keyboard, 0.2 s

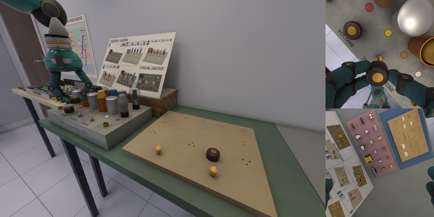R 384 -98 -241, 0 100 1, -66 -1 75, 126, tips 0 -75 146, 12 74 147, -12 74 147. L -297 125 391, 1 100 0, 94 -1 35, 22, tips 0 18 144, 12 -20 146, -12 -20 145. Base. Head 49 23. Camera 235, 0 39 92, 100 0 0

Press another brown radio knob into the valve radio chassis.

L> f18 x15
